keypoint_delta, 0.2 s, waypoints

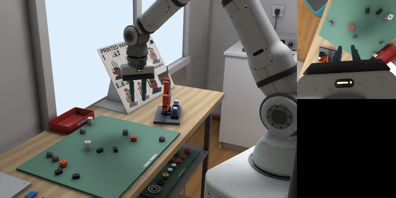R -38 447 1172, 1 100 0, -97 1 -22, 29. Base. Camera 600, 0 36 93, 100 0 0

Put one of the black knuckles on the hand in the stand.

R477531461499500501500500499 B500500500
